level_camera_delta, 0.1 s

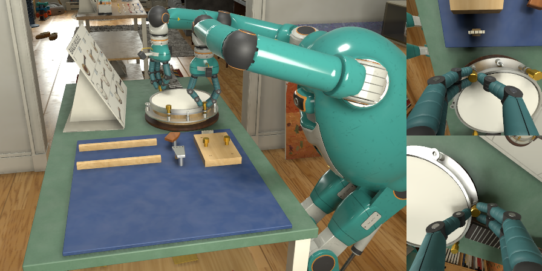R -147 480 1513, 0 100 0, -64 0 76, 7, tips 0 -13 145, 12 12 146, -12 11 146. L 4 481 1341, 0 100 0, -99 0 -13, 8, tips 0 13 145, 12 -11 145, -12 -12 145. Base. Camera 568, 0 41 91, 100 0 0

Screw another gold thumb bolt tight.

R499499500500555500493t500511495i500492497m500493497 L500499501500555500492t500488495i500506497m500507497 B500500500
